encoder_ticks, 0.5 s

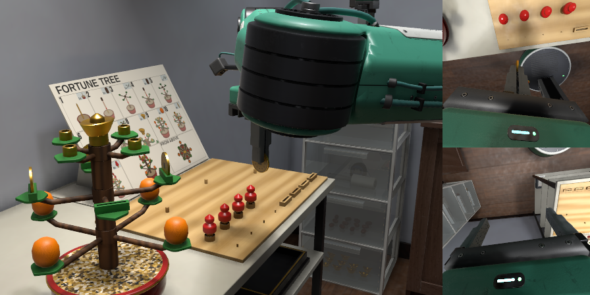R joints 155 75 -127 118 -64 106 -138, 410 -407 342, 0 0 -100, 0 100 0, 110. L joints 99 57 -91 125 -83 92 46, 468 236 182, 2 -1 -100, -38 -93 0, 2. Torso joints 577. Base. Camera 184 998 431, 41 -87 -28, -91 -42 -1
3811,2896,601,3396,1321,3251,479,110,3172,2692,1013,3465,1100,3090,2569,2,577,0,0,2048

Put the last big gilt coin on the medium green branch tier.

3811,2895,602,3395,1321,3251,479,110,3208,2861,1034,3429,1124,3163,2623,0,577,0,0,2048
